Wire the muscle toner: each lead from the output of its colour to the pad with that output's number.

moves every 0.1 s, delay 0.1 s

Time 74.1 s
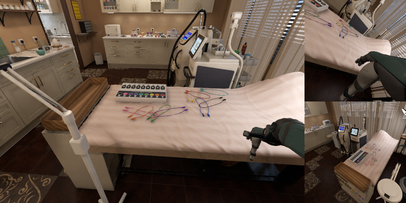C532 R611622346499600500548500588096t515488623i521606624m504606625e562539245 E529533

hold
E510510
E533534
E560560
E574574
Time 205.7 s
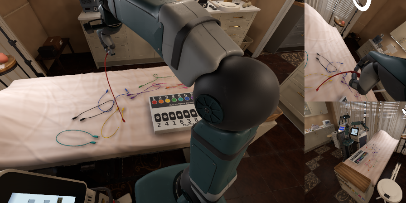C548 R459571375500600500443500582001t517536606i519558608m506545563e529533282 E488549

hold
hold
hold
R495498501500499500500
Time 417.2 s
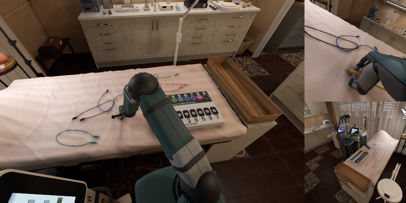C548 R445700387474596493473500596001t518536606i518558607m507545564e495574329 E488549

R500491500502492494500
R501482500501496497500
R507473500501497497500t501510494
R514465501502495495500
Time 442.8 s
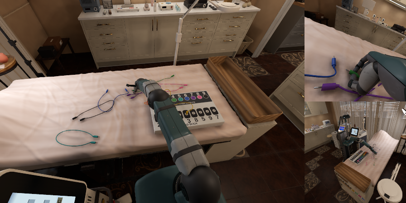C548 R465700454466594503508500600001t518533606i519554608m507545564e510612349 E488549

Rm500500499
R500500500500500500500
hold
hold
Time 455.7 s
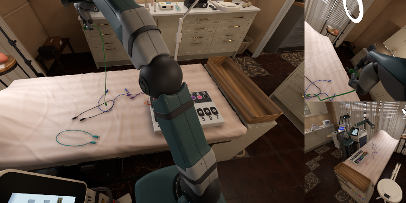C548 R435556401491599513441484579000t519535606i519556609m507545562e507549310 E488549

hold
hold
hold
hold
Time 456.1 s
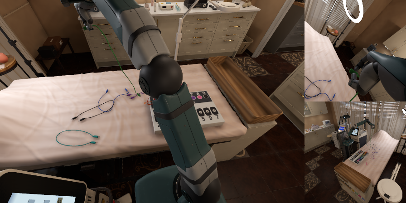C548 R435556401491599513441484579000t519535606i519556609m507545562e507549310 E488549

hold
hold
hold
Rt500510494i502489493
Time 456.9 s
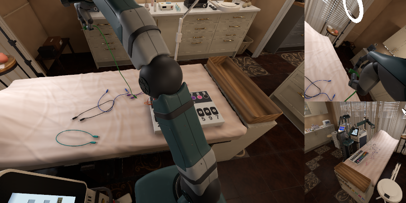C548 R435556401491599513441484579001t518535606i521555608m507545562e507549310 E488549

hold
hold
hold
hold
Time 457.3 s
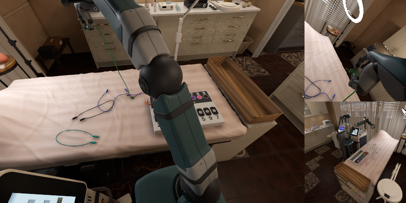C548 R435556401491599513441484579001t518535606i521555608m507545562e507549310 E488549

hold
hold
hold
hold
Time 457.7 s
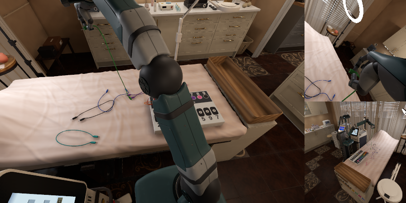C548 R435556401491599513441484579001t518535606i521555608m507545562e507549310 E488549

hold
hold
hold
Rt502511494
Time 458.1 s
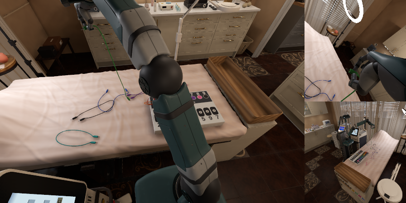C548 R435556401491599513441484579001t518535606i521555608m507545562e507549310 E488549

hold
hold
hold
hold
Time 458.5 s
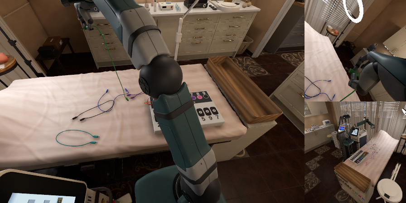C548 R435556401491599513441484579001t519535606i521555608m507545562e507549310 E488549

hold
hold
hold
hold
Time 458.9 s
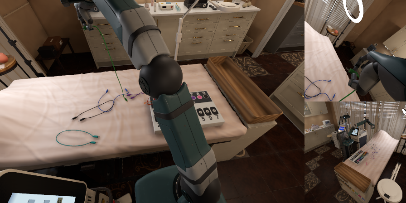C548 R435556401491599513441484579001t519535606i521555608m507545562e507549310 E488549

hold
hold
hold
hold
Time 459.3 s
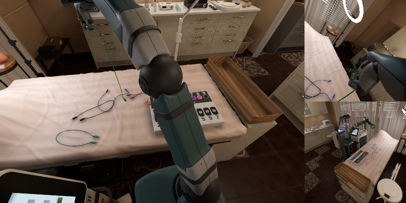C548 R435556401491599513441484579001t519535606i521555608m507545562e507549310 E488549

hold
hold
hold
hold
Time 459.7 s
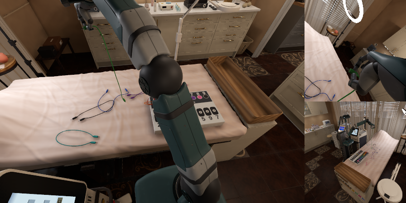C548 R435556401491599513441484579001t519535606i521555608m507545562e507549310 E488549

hold
hold
hold
Rt503511495i500489493
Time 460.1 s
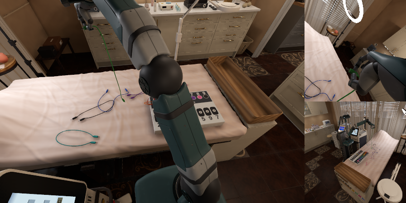C548 R435556401491599513441484579001t519535606i521555608m507545562e507549310 E488549

hold
hold
hold
hold
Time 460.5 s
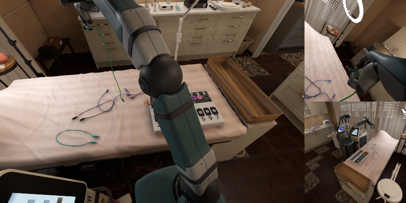C548 R435556401491599513441484579000t521535606i519555608m507545562e507549310 E488549

hold
hold
Rt499510495i502490494
hold
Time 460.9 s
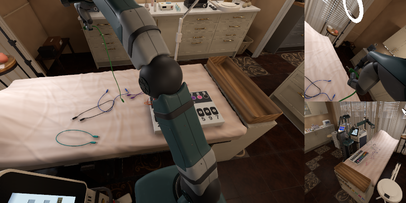C548 R435556401491599513441484579000t521535606i519555608m507545562e507549310 E488549

R502503500499500499500
R504511501499499497500
R510520502498498494500
R519525503496497491500
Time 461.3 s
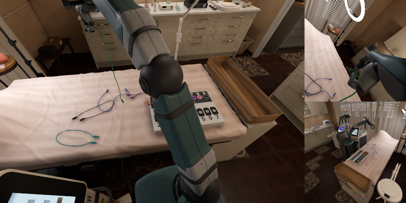C548 R436560402494599511439487578000t520535606i519555608m507545562e508549310 E488549

R528527505496497490500
R536529506498497490500
R542529506501497492500t500512494i503488493
R544528507503497493500t500514492i503486491
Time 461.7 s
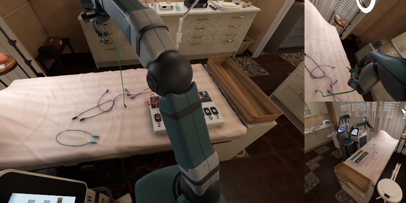C548 R452574404509599508435499576000t520535606i519555608m507545562e515544307 E488549

R544530507504497494500t500516490i504484489
R542533508505497494500t500518489i504482487
R541535507505497494500t501520487i505481485
R538538506505497494500t501522486i505479484
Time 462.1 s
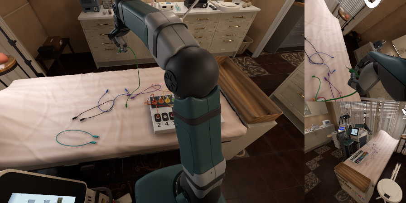C548 R468586407516598515432500573000t520535606i519555608m507545562e521540302 E488549

R535540506505497495500t501521487i505480485
R533542506505498495500t500517490i504483488
R533543505505498495500
R531544505506497495500t499513493i503487491m500500499
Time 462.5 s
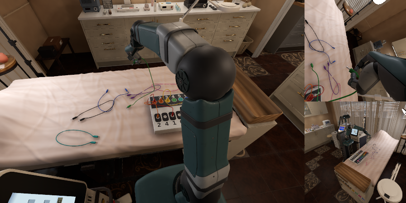C548 R483604409523595523429500570000t520535606i519555608m507545562e526538299 E488549

R531543506506498494500t499510495i502489493
R532543507505499495500
R533541508505500495500m500500501
R536540510505500495500
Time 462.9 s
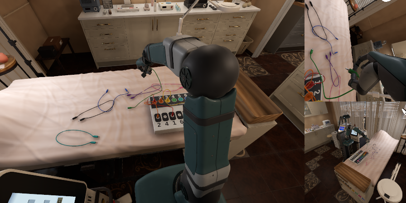C548 R496622412529590531427500569000t518535607i523555608m507545561e528538300 E488549

R537538512505501495500t502512493i498488492
R538536514504502495500
R539534514504503496500t502515491i499486490
R541532515504503496500t502516491i504484489
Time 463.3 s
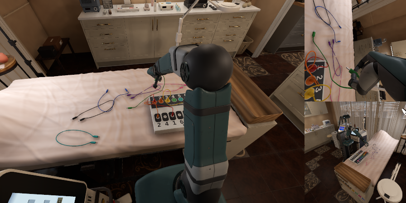C548 R512638418536586536429500570000t519535606i519555608m507545563e530541308 E488549

R542531516504503496500t502518489i504482487
R542531517504504496500t502520487i505481485
R541531516504504496500t502522485i505479483
R541532512505503495500
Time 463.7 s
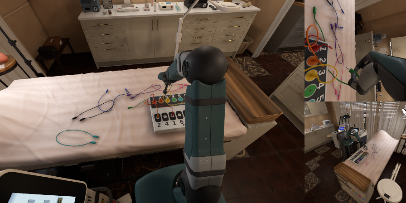C548 R530652425543581539433500574000t520535606i519555608m507545563e534547318 E488549

R539533505505502494500
R534533493505501494500
R526531482505501495500t501521486i505480484
R516526474504500496500t501519488i504482486
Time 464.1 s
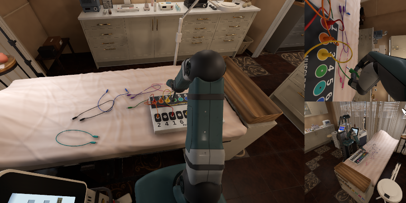C548 R545666425550575543435500576000t520535606i519555608m507545563e539554327 E488549

R507521476503499497500t500515491i503485489m500500499
R503518485t500511494i503488492
R502515494500500499500t499510495i502489493
Rt499511494i502488493
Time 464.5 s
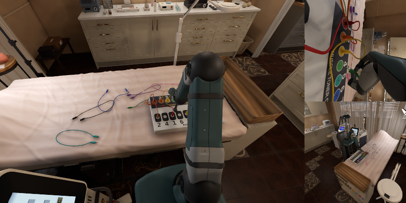C548 R548676417553571546434500575000t519535606i519555608m507545562e540558331 E488549

hold
Rt500512494i501488493m500500501
Rt501514492i500486491
Rt502517490i501484489
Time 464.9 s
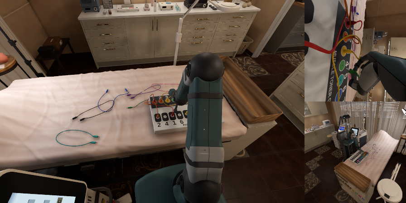C548 R548676417553571546434500575000t518535606i520555609m507545562e540558331 E488549

Rt501513493i501487492
Rt501512494i502488493
hold
hold
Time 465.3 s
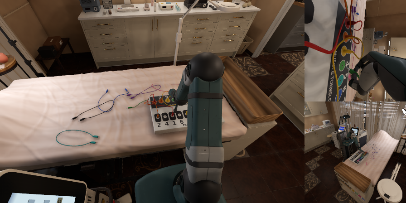C548 R548676417553571546434500575000t518535606i518555609m507545563e540558331 E488549

hold
hold
hold
R498503501500498497500
R497505503499495494500
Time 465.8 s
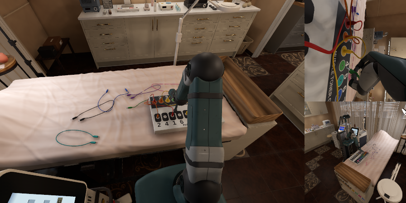C548 R548676417553571546434500575000t518535606i518555609m507545563e540558331 E488549

R497506504498494493500
R497505504498494493500
R497505504499495494500
R498505503499495495500
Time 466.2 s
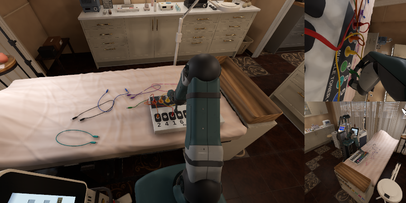C548 R547678419556566550428509569000t518535606i518555609m507545563e539560333 E488549

R498506504499496496500
R499506506500497497500
R500506506
R500506505
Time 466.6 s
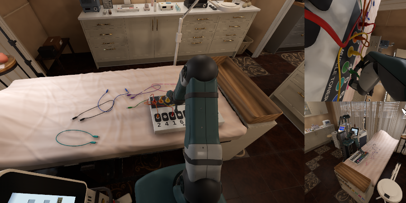C548 R547681421557564552426514565000t518535606i518555609m507545563e539563335 E488549

R500503503
hold
hold
R501502501t501509495i502490494
